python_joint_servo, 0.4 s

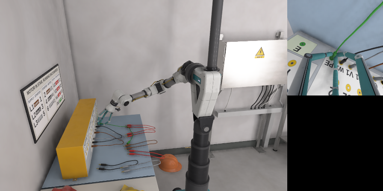R joints 31 52 -45 99 34 -59 -47, 691 -381 909, 59 -2 -80, 4 100 0, 8, tips 0 -15 199, 7 4 198, -5 5 197. Torso joints 464. Base. Camera 477 1030 1675, -10 -93 -36, -99 11 -3
arm.servo_j([0.544, 0.909, -0.784, 1.724, 0.586, -1.037, -0.828])
arm.gripper.move(0.008)
arm.move_thumb(0.000, -0.015, 0.199)
arm.move_index(0.007, 0.004, 0.198)
arm.move_middle(-0.005, 0.005, 0.197)
torso.move(0.464)
base.move(0.000, 0.000, 0.000)

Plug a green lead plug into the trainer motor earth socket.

arm.servo_j([0.555, 0.903, -0.787, 1.716, 0.594, -1.045, -0.836])
arm.gripper.move(0.000)
arm.move_thumb(0.000, 0.007, 0.190)
arm.move_index(-0.001, -0.009, 0.192)
arm.move_middle(0.000, -0.009, 0.192)
